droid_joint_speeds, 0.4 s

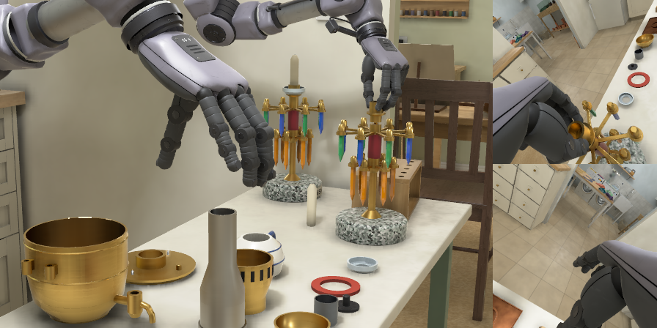R joints 25 25 86 26 -75 -2, 600 -440 332, 0 0 -100, 100 0 0, 96, tips 15 -12 123, 26 105 124, 5 106 125, -16 106 122, -40 102 103. L joints 9 37 97 58 -75 -26, 498 405 285, -6 -6 -100, -85 53 2, 21, tips 14 -26 125, 22 -61 125, 5 -63 125, -12 -43 56, -28 -40 50. Torso joints 767. Base. Camera 989 -1107 506, -45 86 -22, 88 47 1

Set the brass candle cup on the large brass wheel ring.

[0.00, 0.00, 0.00, 0.00, 0.00, 0.00, 0.00, 0.000, 0.000, 0.000, 0.000, 0.000, 0.000, 0.000, 0.000, 0.000, 0.000, 0.000, 0.000, 0.000, 0.000, 0.000, 0.67, -0.21, -0.81, 0.28, -1.05, -1.76, 0.93, 0.000, 0.000, 0.000, 0.000, 0.000, 0.000, 0.000, 0.000, 0.000, 0.000, 0.000, 0.000, 0.000, 0.000, 0.000, 0.000, 0.000, 0.000, 0.000]
